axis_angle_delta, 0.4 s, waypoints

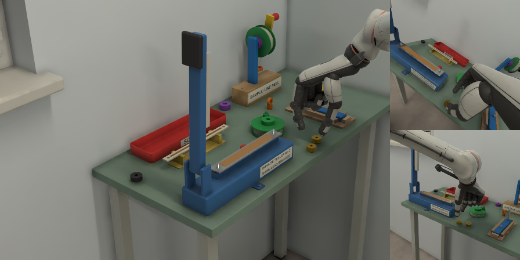R 405 -410 73, 2 19 -98, 99 -13 0, 19, tips 22 38 177, 21 95 179, 9 62 99, -14 57 90, -31 57 80. Camera 23 1018 831, 40 -79 -46, -90 -43 -4

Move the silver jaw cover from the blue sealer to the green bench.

position: 0.0 0.2 4.3; rotation: -0.99 0.14 0.01 11.3; gripper: 1.9; thumb: 0.0 0.0 0.0; index: 0.0 -0.1 0.0; middle: -0.1 -0.1 0.7; ring: 0.0 0.0 0.4; little: 0.1 -0.1 0.4
